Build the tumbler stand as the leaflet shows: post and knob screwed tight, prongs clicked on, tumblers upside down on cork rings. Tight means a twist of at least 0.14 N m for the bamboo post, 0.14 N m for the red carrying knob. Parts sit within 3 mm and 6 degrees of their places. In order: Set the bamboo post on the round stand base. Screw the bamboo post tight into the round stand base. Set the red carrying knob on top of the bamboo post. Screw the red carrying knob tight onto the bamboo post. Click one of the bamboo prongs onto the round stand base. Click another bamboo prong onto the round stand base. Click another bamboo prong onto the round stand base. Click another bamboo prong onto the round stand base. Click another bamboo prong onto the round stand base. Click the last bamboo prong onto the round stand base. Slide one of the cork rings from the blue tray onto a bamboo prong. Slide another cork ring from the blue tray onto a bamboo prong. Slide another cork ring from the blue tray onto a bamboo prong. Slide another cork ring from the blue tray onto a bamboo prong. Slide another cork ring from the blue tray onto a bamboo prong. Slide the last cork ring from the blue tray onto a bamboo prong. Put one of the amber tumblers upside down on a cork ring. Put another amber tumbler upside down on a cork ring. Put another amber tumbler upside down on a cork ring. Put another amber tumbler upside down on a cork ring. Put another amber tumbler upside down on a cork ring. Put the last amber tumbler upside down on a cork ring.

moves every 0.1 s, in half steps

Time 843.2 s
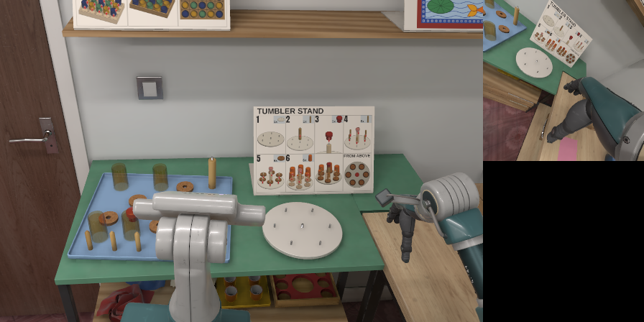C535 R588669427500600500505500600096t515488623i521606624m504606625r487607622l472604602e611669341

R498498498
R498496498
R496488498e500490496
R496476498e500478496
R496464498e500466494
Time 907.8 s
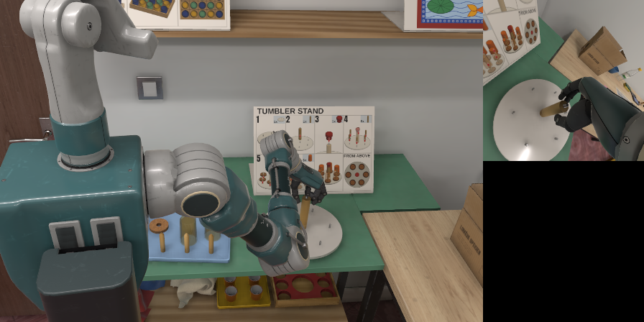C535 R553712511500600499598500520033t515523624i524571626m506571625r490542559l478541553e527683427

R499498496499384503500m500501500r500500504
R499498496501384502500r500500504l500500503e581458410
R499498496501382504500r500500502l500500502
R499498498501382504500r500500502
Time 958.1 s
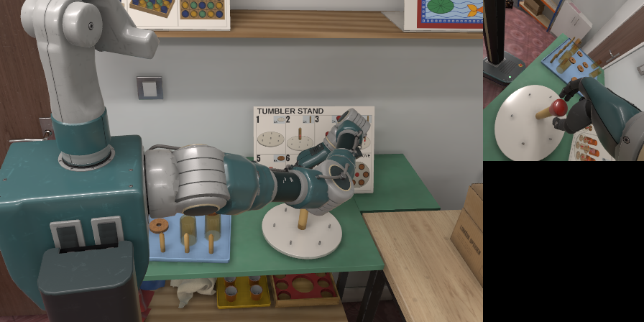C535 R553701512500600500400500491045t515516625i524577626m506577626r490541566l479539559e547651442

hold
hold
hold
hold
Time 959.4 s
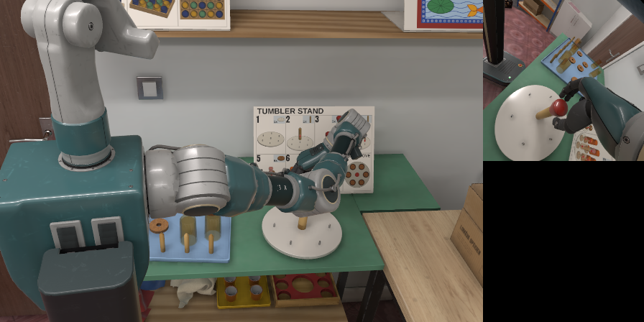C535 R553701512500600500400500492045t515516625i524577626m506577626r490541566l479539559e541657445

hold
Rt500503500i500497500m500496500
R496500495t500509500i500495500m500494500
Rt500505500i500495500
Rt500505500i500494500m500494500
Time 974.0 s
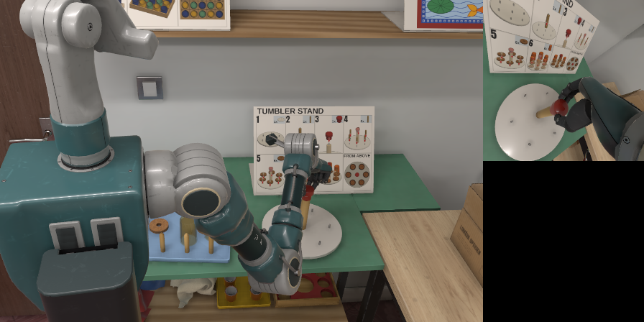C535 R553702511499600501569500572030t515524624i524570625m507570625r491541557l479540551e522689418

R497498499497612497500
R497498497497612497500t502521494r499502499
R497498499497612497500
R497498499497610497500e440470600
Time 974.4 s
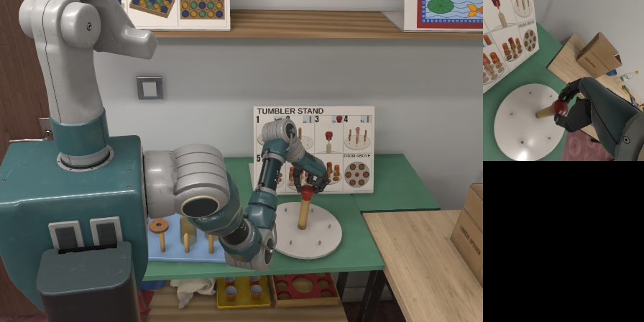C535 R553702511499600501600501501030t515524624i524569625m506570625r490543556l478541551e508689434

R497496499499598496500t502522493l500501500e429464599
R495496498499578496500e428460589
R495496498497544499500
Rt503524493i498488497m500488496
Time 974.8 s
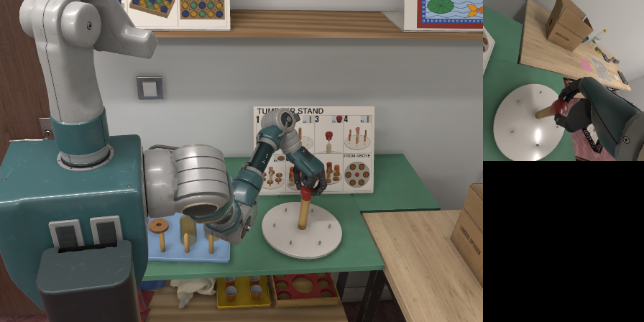C535 R553702511500600500590500456030t515525624i524570625m506570625r490543556l478542551e496683450

hold
R497496497500500500500t502516496i498491498m500491497
Rt502515496
Ri499492498m500492497
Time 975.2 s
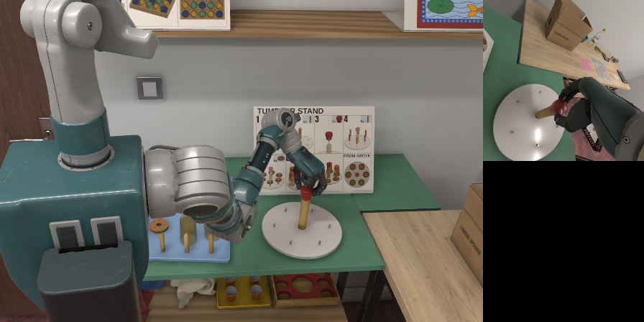C535 R553702511500600500590500456031t515524624i524570625m506570625r490543556l478542551e496682450

Rt501512498i499494499m500494498
Rt500504499i500498499m500498499e493494509
Rt500499500i500501500m500501500
Rt500499500i500501500m500501500e487494511
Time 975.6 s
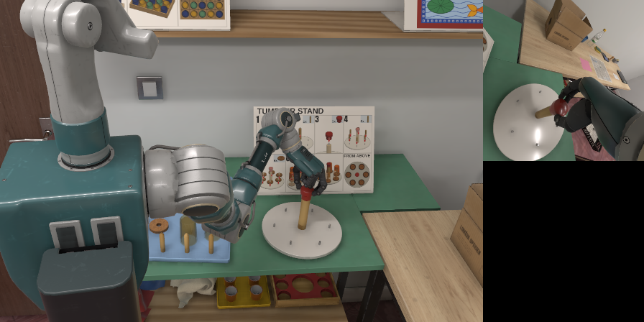C535 R553702511500600500590500456034t515523624i524572625m506572625r490543556l478542551e494682451

R497496499500496500500t500498500i500501500m500501500
R497496497500472500500t500498500i500502500m500502500
R499498496500444500500t500494500i500505500m500505500r500499501l500499501
R499498496501420502500i499505500m500505500r500499502
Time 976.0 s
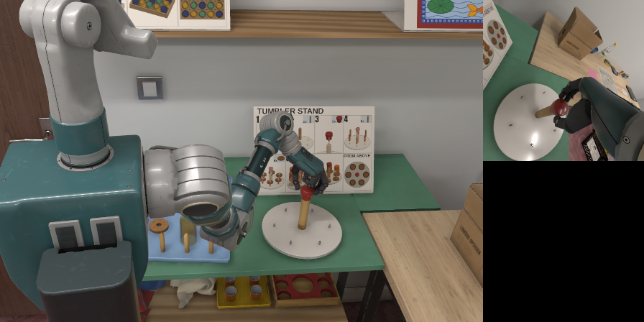C535 R553702511500600499598500481041t515519624i524575625m506575625r490542556l478542551e494685447

R499498496501404502500i499503500r500498506l501498505
R501498496501396502500m500501500r500499504l501499503
R501500496501394502500i500499500m500499500r500497504l501499506e554526424
R499498498503392501500r500498503e573514425
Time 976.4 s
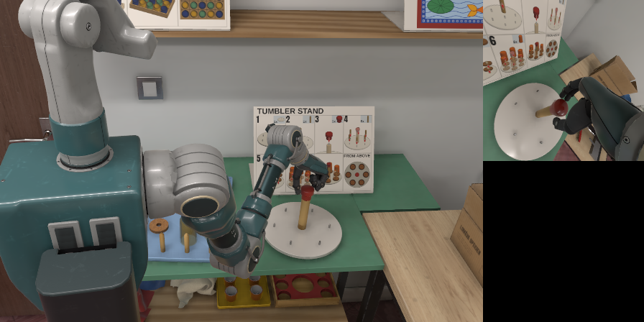C535 R553702511500600499585501552045t515517624i523577625m506577625r490540562l478540556e501692433

R499498496503392501500r500499503l500499504
R499498496501394504500l500500502
R499498496501394504500r500501502
R499498498501394504500l501500501
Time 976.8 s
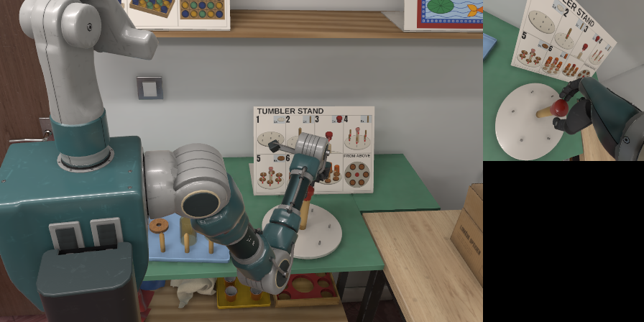C535 R553701511501600499526500597045t515517624i524577625m506577625r490540565l478540559e516691421

R501498497501394504500
R501498497499394504500r500500501
R499498498499394504500e567444527
R499496498502394506500
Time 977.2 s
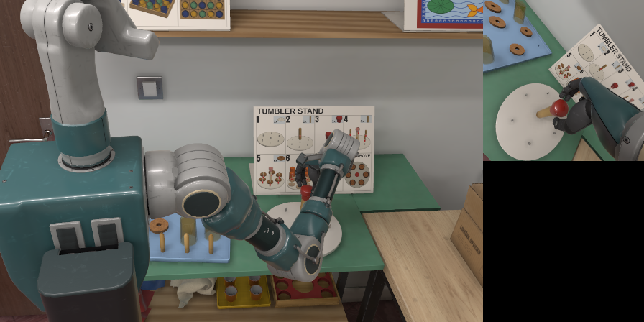C535 R553702511501600499453501588045t515517624i524577625m506577625r490540566l479539560e532682422

R499496496502396506500
R501496496501408504500
R501498496501426502500
R499498496501458502500
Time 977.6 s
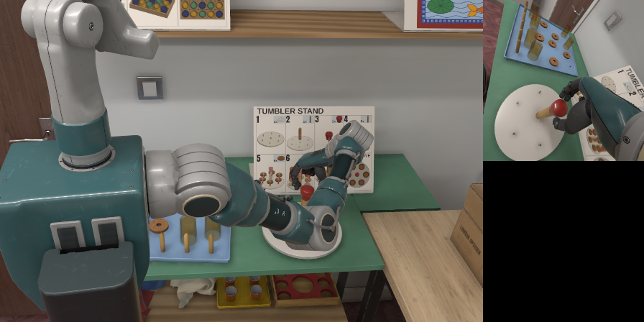C535 R553702512500600501411500546045t515517624i524577625m506577625r490540566l479539560e540670431

hold
R498496494500498500500
hold
hold
R497500499
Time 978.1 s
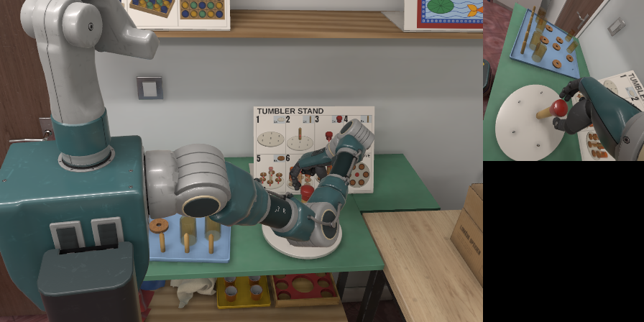C535 R553701511500600501410500543045t515517624i523577625m506577625r490540566l479539560e541668433

hold
hold
hold
R499500496t500502500i500497500m500497500
R499502496t500508500i500495500m500495500
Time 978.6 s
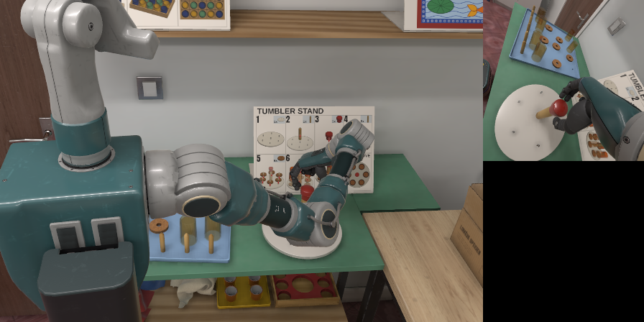C535 R553702512500600501410500544043t515517624i523575625m506575625r490540566l479539560e541668433

Rt500510500i500495500m500495500
Rt500504500i500495500m500495500
Rt500498500i500495500m500495500
R497498497500504500500t500503499i500498499m500498499
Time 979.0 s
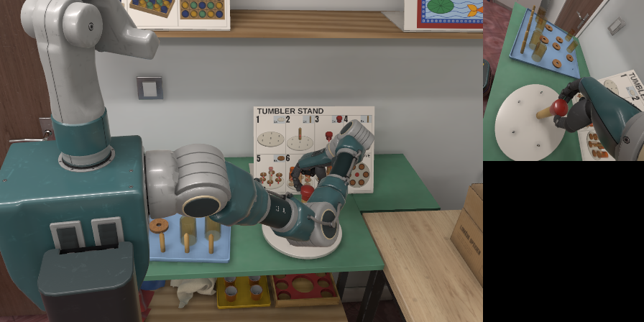C535 R553702512500600501410500544034t515521624i524570626m506570626r490540566l479539560e541668433

R497498497500528500500t501515497i499494499m500494498r500501498l500500498
R499498496499558498500t502526493i499491497m499491496r500500497l500500497e482538466
R497498497499584498500t503528492i499489497m499489496l501500497
R497498497499602498500i499487497m499487496r500500497l501500497
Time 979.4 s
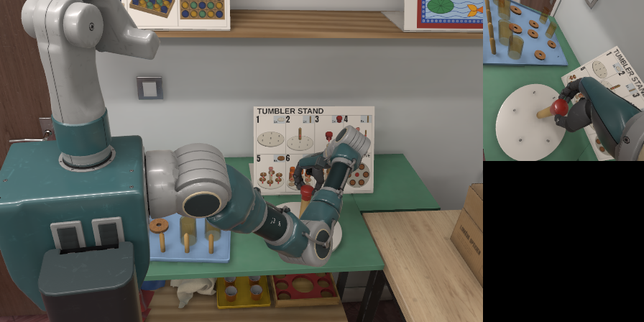C535 R553702511500600500438500579030t514524624i524570625m506570625r490540563l479539557e537675426

R497498497501610497500r500500497e447560453
R495498498501612496500t504526492i498487497l500500498
R496500499501612496500r500500497l500500498e431550486
R497500499499612496500
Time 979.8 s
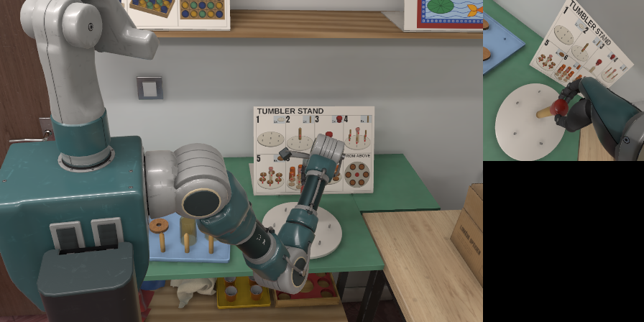C535 R553702511500600500513500599030t514524624i524570625m506569625r490540560l479539554e525687418

R497500499499612498500t504524493i498488497m500489496r500501497l500501498
R496500499499610496500t504523493i499489497l500501498e419522541
R496500499499610496500l500501498
R496498499499612496500m500490496r500501499
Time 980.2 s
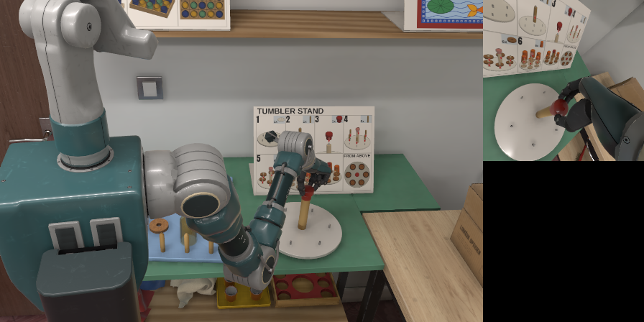C535 R553702511499600500579500561030t514524624i524570625m506569625r490540557l478541552e509692425

R496498499499612496500l500501499
R496498499497612497500
R496498499497612497500r499501499l500501499
R496498501497610497500e472450590
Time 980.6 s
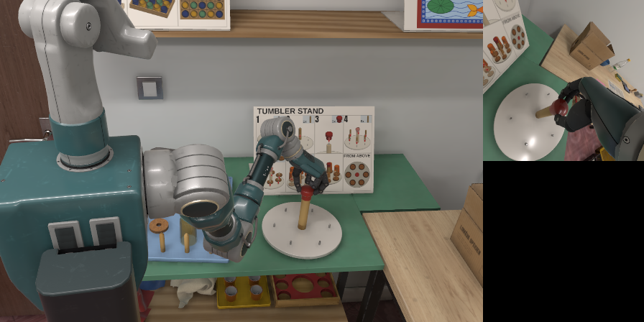C535 R553702511499600500599501486030t514524624i524570625m506570625r490542556l478542551e496688442

R498498501499596496500
R497498499499576498500i498488497m500489496r500502499e477448574
R497496499497544499500
R496498499498518501500
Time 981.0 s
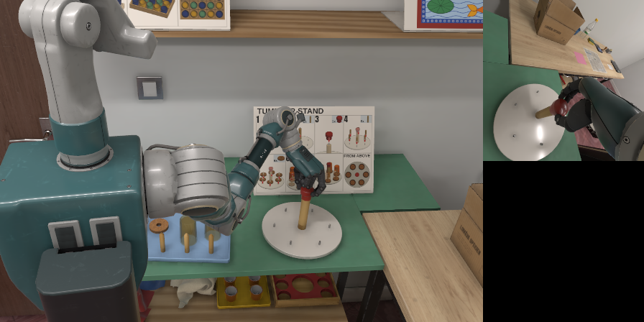C535 R553703511500600500583500444030t514525624i524570625m507570625r490543555l478542551e492679455

hold
hold
Rt505524493m499488496
hold
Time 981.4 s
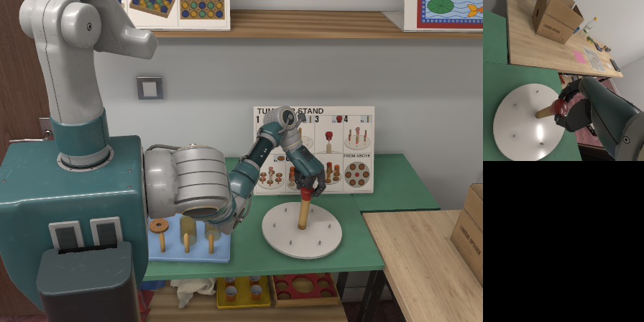C535 R553703511499600500583500443030t515525624i524570625m506570625r490543555l478542551e492679455

R497496499t502512497i499494498m500494498
Rt499500500i500499500m501500500
Rt499499500i500501500m501501500
R499496498t500498500i500501500m500501500
R499496498500484500500t500498500i500502500m500502500
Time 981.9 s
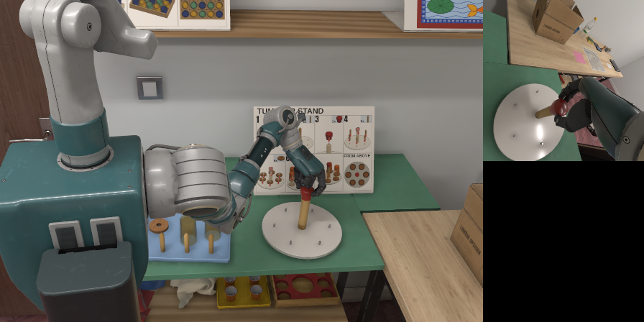C535 R553702511499600500583500444035t514523624i524572625m507573626r490543555l478542551e492679455

R499496496500454500500t500497500i500502500m500502500
R496498495500422500500t500494500i500505500m500505499r500498504l500499503
R498500494501398502500t501495500i500503500m500505499
R499500496501386502500m500502500r500498507l501498506
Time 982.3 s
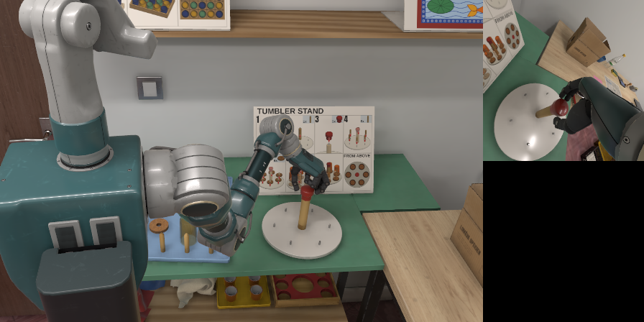C535 R553702511500600499600500499045t515517624i524576625m507578625r490541559l478541553e493687445

R501498496501382502500r500500504l501499503
R499498496501382502500r500500504l500500503e559526420
R499498498501382504500r500500502l500500502
R499498498501382504500r500500502
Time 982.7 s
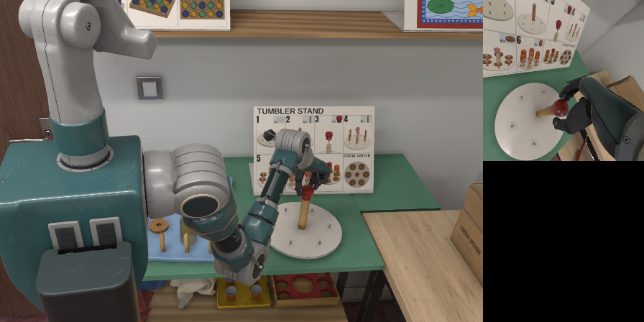C535 R553702511500600499567501574045t515517624i524576625m507577625r490541564l478540558e503693429

R501498497503382503500r500500502
R501498496503382503500l501500501
R499498496501380504500r500499501
R499498498501380504500r500499501
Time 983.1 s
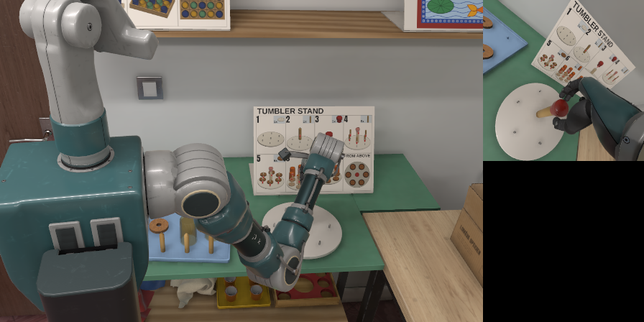C535 R553702511502600499489501599045t515517624i524576625m507577625r490541565l479540559e522688421

R499498498500382506500l500499501e578440530
R501496497500392506500
R499496498502406506500
R501496496501434504500
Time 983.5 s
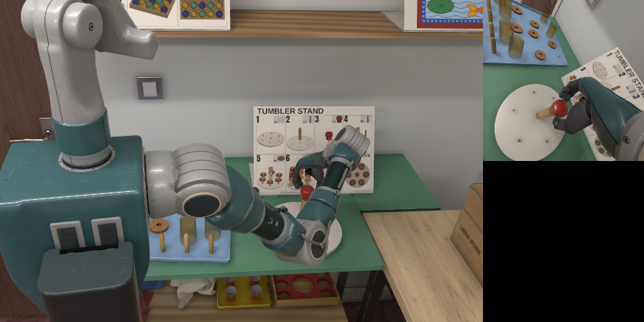C535 R553702512500600500426500567045t515517624i524576625m507577625r490540566l479539560e535676428

R501496496501470502500
hold
R498498494500500500500
R499498496
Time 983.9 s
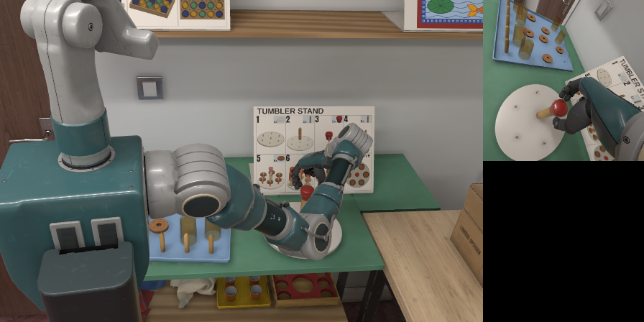C535 R553702511500600500421500561045t515517624i524576625m507577625r490540566l478539560e537674430

hold
hold
hold
Rt500503500i499497500m500497500
R499500496t500508500i499495500m500495500
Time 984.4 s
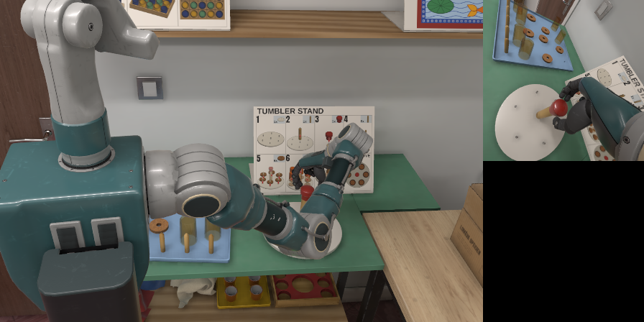C535 R553702512500600500421500561042t515518624i524575625m507575625r490540566l478539560e537674430

Rt500510500i500495500m500495500
Rt500504500i500495500m500495500
Rt500498500i500498500m500495500
R497498497500504500500t500504499i500497499m499497499
R497498497500528500500t501516496i499493498m499494497r500500497l500501498
